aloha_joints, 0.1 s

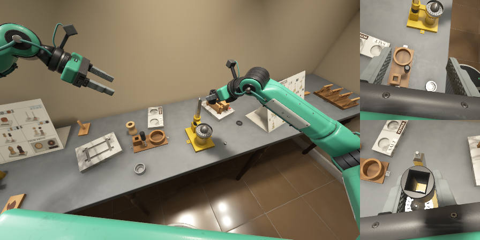R joints 65 40 -57 109 -118 67 18, 661 -93 326, 52 49 -70, 69 -72 0, 37. L joints 130 76 -115 115 -54 58 -31, 529 290 447, 30 -65 -70, -90 -43 1, 81. Torso joints 728. Base. Camera 136 9 701, 69 6 -72, 9 -100 0
[2.260, 1.332, -2.001, 2.014, -0.935, 1.014, -0.548, 0.74, 1.138, 0.692, -0.996, 1.902, -2.051, 1.169, 0.311, 0.34, 0.728, 0.000, 0.000, 0.000]

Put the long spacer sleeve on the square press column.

[2.259, 1.332, -2.001, 2.013, -0.934, 1.014, -0.549, 0.74, 1.142, 0.678, -0.999, 1.887, -2.055, 1.169, 0.308, 0.24, 0.728, 0.000, 0.000, 0.000]
